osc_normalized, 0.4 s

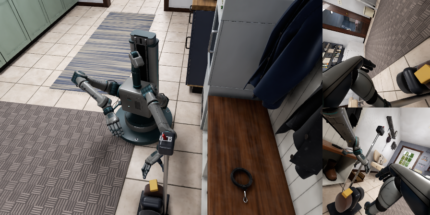R 487 105 481, 28 54 -79, 64 52 58, 74, tips 15 4 122, 21 92 122, 4 94 123, -12 95 120, -28 94 102. L 637 384 422, 47 32 -82, -61 79 -5, 93, tips 15 10 122, 21 -103 119, 4 -105 123, -13 -105 120, -29 -101 99. Camera 1142 626 1521, -65 -25 -72, -37 93 0

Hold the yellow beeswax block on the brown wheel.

[0.056, 0.162, -0.204, -0.188, -0.403, 0.130, -0.66, 0.000, 0.000, 0.000, 0.000, 0.000, 0.000, 0.000, 0.000, 0.000, 0.000, 0.000, 0.000, 0.000, 0.000, 0.000, 0.091, 0.043, 0.578, 0.042, -0.176, 0.171, -1.00, 0.000, 0.000, 0.000, 0.000, 0.000, 0.000, 0.000, 0.000, 0.000, 0.000, 0.000, 0.000, 0.000, 0.000, 0.000]
